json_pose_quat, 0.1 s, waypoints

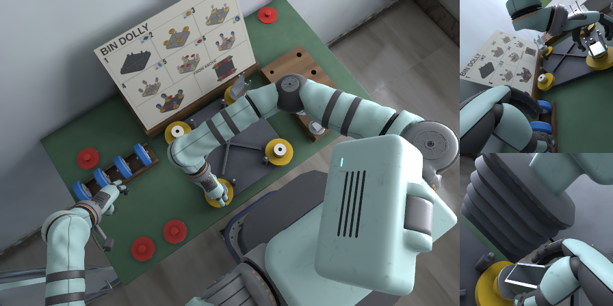R 273 137 106, 1 -2 -100, -100 0 -1, 52, tips 12 7 105, 20 71 106, 6 71 106. L 383 363 189, 0 -1 -100, -57 82 0, 36, tips 13 -15 104, 20 -64 105, 6 -64 105. Base. Camera 125 196 1089, 22 -15 -96, -57 -82 0
{"right": {"position": [0.273, 0.137, 0.106], "rotation": [0.005, 0.708, -0.706, 0.011], "gripper": 0.052, "thumb": [0.012, 0.007, 0.105], "index": [0.020, 0.071, 0.106], "middle": [0.006, 0.071, 0.106]}, "left": {"position": [0.383, 0.363, 0.189], "rotation": [0.001, 0.300, -0.954, 0.003], "gripper": 0.036, "thumb": [0.013, -0.015, 0.104], "index": [0.020, -0.064, 0.105], "middle": [0.006, -0.064, 0.105]}, "base": [0.000, 0.000, 0.000]}

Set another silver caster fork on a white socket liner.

{"right": {"position": [0.279, 0.110, 0.149], "rotation": [0.006, 0.705, -0.709, 0.007], "gripper": 0.053, "thumb": [0.012, 0.006, 0.105], "index": [0.020, 0.072, 0.106], "middle": [0.006, 0.072, 0.106]}, "left": {"position": [0.383, 0.363, 0.190], "index": [0.020, -0.063, 0.105]}}
